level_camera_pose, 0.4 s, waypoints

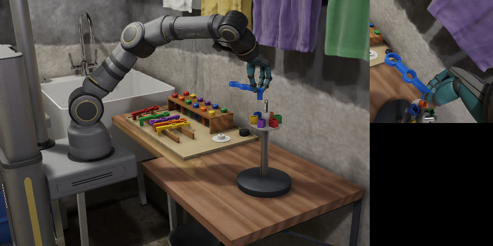R 198 347 1223, 0 100 0, 82 0 58, 7, tips 12 29 104, 17 49 105, 3 50 105. Base. Camera 632, -1 34 94, 100 3 0
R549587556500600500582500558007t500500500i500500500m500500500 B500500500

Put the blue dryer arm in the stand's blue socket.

R548590550500600500586500551000t501514496i500490496m500496498
